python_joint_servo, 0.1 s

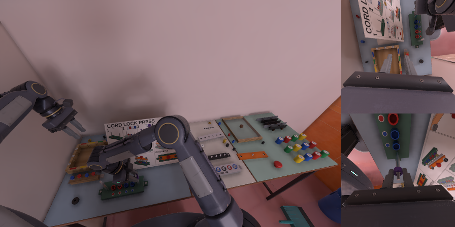R joints -38 66 26 80 -45 87 -8, 349 111 107, -1 -42 -91, 100 -1 0, 23. L joints 33 30 35 62 -18 97 -103, 501 331 305, -7 -33 -94, -98 21 0, 31. Torso joints 494. Base. Camera 57 -13 736, 76 -14 -64, -18 -98 0
right.servo_j([-0.667, 1.155, 0.449, 1.390, -0.779, 1.516, -0.143])
right.gripper.move(0.023)
left.servo_j([0.573, 0.525, 0.619, 1.080, -0.308, 1.685, -1.804])
left.gripper.move(0.031)
torso.move(0.494)
base.move(0.000, 0.000, 0.000)

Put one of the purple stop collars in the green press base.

right.servo_j([-0.652, 1.221, 0.440, 1.400, -0.818, 1.454, -0.113])
right.gripper.move(0.000)
left.servo_j([0.571, 0.525, 0.619, 1.075, -0.308, 1.690, -1.804])
torso.move(0.492)
